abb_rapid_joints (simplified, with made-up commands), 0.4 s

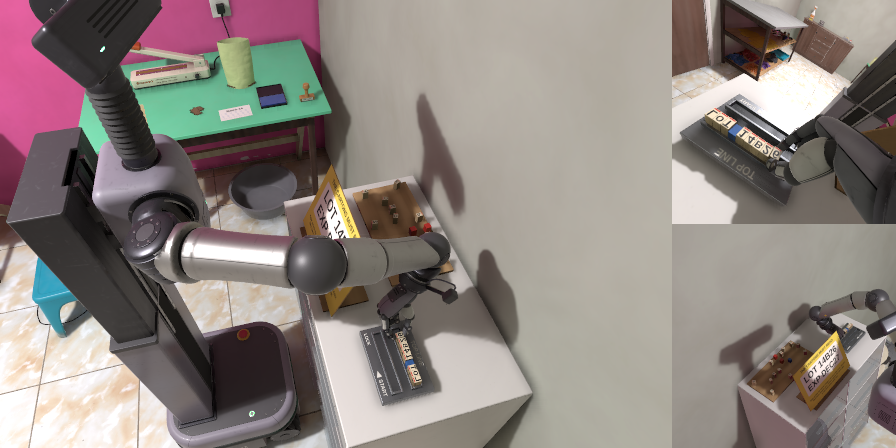R joints 108 32 38 73 117 94 33, 473 -292 43, 10 -37 -92, -99 -1 -10, 5, tips 13 27 104, 13 50 105, 5 38 53, -8 36 47. Torso joints 813. Base. Camera 264 -672 899, 14 63 -76, 97 -23 -2
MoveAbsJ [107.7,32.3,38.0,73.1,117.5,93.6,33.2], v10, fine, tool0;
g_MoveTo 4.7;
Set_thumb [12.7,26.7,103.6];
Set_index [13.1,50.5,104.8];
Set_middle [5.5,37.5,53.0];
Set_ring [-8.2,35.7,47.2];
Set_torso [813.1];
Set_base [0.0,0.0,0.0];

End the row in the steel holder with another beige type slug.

MoveAbsJ [107.4,32.4,37.9,72.8,117.4,93.5,32.9], v10, fine, tool0;
g_MoveTo 0.0;
Set_thumb [13.5,35.4,101.0];
Set_index [14.2,43.4,102.6];
Set_middle [5.4,37.1,53.6];
Set_ring [-8.2,35.3,47.2];
Set_base [-0.2,0.0,0.0];
